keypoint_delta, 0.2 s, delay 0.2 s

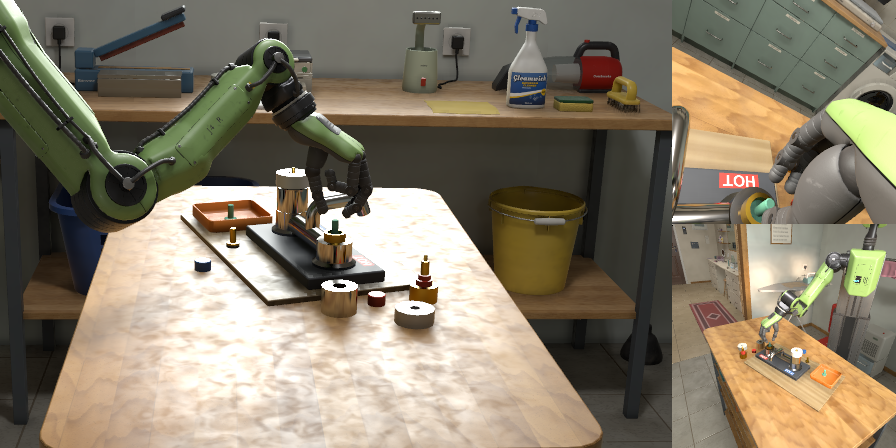R 15 431 1543, 0 100 0, 99 0 -12, 21, tips 15 29 125, 24 65 125, 6 64 125, -10 41 66. Base. Camera 547, 1 28 96, 100 -4 0

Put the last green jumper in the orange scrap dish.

R499519501506500498494500501t500506500i500496500m500495500r500500499 B500500500
